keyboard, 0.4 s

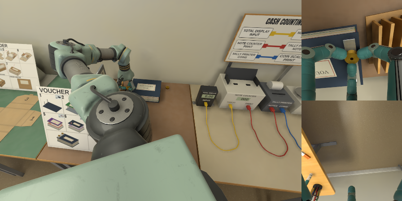R 436 444 -679, 0 100 0, 71 0 70, 142, tips 0 -101 134, 88 51 134, -88 50 134. L -143 576 634, 0 100 0, -97 0 -26, 22, tips 0 19 131, 16 -9 130, -17 -9 131. Base. Head 72 47. Camera 643, 0 74 68, 100 0 0

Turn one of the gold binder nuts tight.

L> x17 thumb 0 -8 -7 index -12 7 -12 middle 13 7 -12
